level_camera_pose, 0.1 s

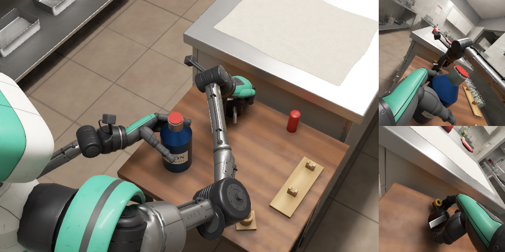R 123 1105 900, 1 100 -1, 76 0 65, 66, tips 15 6 124, 24 87 125, 6 88 125, -10 40 66, -21 39 59. L -30 1033 728, 90 31 -31, -32 -1 -95, 96, tips 15 12 123, 21 -106 124, 4 -106 125, -13 -107 122, -28 -104 102. Camera 1135, 0 80 60, 100 0 0
R531776475501600499576500565066t500500500i500500500m500500500r500500500l500500500 L493758432590531469468499405096t500500500i500500500m500500500r500500500l500500500

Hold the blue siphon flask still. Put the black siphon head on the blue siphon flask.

R531776475501600499576500565064t500502500i500498500m500498500r500500499l501500499 L492758432590531469468499405096t500499501i500501501m500502500r500501500l500501501
